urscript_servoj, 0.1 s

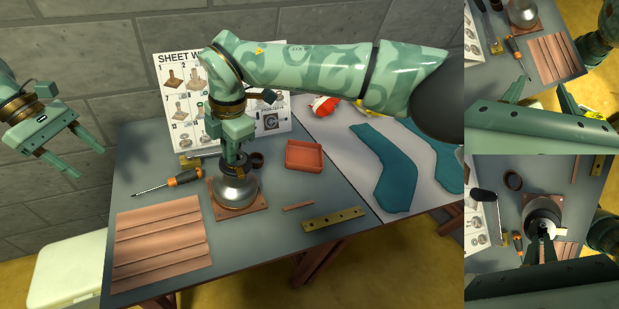R joints 109 -1 -100 71 -111 101 89, 523 48 939, 0 -1 -100, -77 -64 1, 10. L joints 126 71 -124 93 -73 90 -116, 466 346 952, -10 -57 -82, -98 18 0, 63. Torso joints 259. Base. Head 6 46. Camera 180 8 1295, 69 7 -72, 10 -100 0
servoj([1.9013, -0.0122, -1.7418, 1.2344, -1.9335, 1.7646, 1.5559]) # right
rq_move(233) # right
servoj([2.1917, 1.2416, -2.1674, 1.6253, -1.2801, 1.5738, -2.0256]) # left
rq_move(109) # left
set_torso([0.259])
set_base([0.000, 0.000, 0.0000])
set_head([0.0996, 0.7968])

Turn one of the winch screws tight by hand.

servoj([1.8746, -0.0001, -1.6961, 1.2528, -1.9923, 1.7956, 2.0203]) # right
rq_move(255) # right
servoj([2.1943, 1.2441, -2.1670, 1.6278, -1.2818, 1.5755, -2.0246]) # left
set_base([0.000, 0.000, 0.0001])
set_head([0.1021, 0.7975])
